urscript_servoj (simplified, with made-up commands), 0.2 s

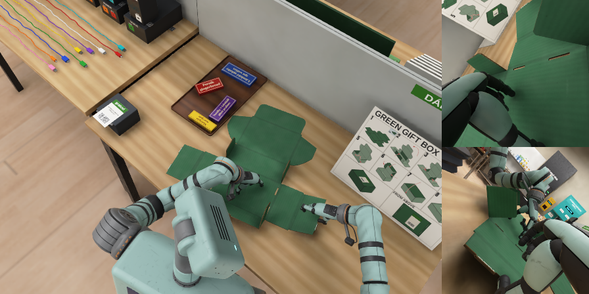R joints 41 56 -26 90 142 -86 -48, 487 -202 44, -1 37 -93, -4 93 37, 34, tips 13 7 91, 13 70 91, 5 37 63. L joints 40 16 -26 109 61 -103 36, 496 27 12, 1 -1 -100, -73 68 -2, 55, tips 14 8 102, 12 -83 105, 5 -37 62. Torso joints 187. Base. Camera -116 -202 1356, 45 26 -85, 48 -88 -1
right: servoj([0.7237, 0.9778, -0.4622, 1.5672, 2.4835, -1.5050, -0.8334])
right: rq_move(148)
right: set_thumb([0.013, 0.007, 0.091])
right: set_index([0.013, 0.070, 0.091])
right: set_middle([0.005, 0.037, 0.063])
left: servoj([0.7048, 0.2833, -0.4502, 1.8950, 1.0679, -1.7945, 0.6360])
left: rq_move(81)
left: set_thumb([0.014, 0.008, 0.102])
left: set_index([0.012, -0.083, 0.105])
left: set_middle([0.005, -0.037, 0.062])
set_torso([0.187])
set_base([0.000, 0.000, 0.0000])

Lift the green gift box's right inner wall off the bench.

right: servoj([0.7392, 0.9625, -0.4565, 1.5849, 2.5070, -1.4905, -0.8105])
right: rq_move(202)
right: set_thumb([0.013, 0.011, 0.088])
right: set_index([0.013, 0.069, 0.091])
right: set_middle([0.005, 0.036, 0.063])
left: servoj([0.6984, 0.2828, -0.4566, 1.8783, 1.0624, -1.7870, 0.6273])
left: rq_move(129)
left: set_thumb([0.016, 0.005, 0.102])
left: set_index([0.015, -0.073, 0.108])
set_base([0.000, 0.000, 0.0003])
